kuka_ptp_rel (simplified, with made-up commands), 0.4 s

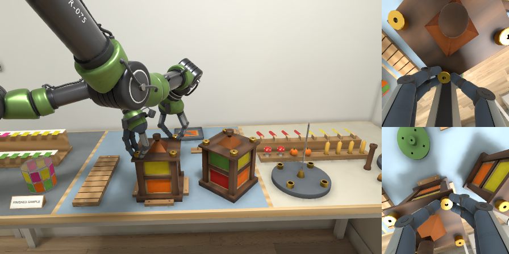R joints -16 29 59 36 -95 79, 586 -15 192, 2 -5 -100, 46 -89 5, 15, tips 0 -17 144, 12 15 146, -12 16 146. L joints -26 0 98 34 -83 113, 424 -3 191, 0 6 -100, -6 -100 -6, 15, tips 0 16 145, 12 -16 146, -12 -16 146. Torso joints 844. Base. Camera -34 -633 624, 69 60 -42, 64 -77 -4

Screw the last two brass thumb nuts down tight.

R: PTP_REL {A1 -1.62, A2 -5.55, A3 8.43, A4 -8.61, A5 18.60, A6 33.94}
R: GRIP(0.0)
L: PTP_REL {A1 -1.03, A2 5.44, A3 -6.70, A4 -2.30, A5 -20.42, A6 -29.38}
L: GRIP(0.0)
